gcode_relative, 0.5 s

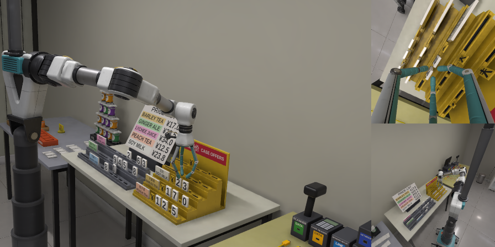R 379 -616 152, 2 1 -100, 97 -24 2, 28, tips 0 -21 199, 17 10 199, -17 9 199. Base. Camera -898 -1525 774, 79 56 -24, 59 -80 6

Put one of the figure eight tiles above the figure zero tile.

G91 G1 X7.4 Y120.2 Z-8.1 A-1.1 B-3.5 C0.0 S27.5
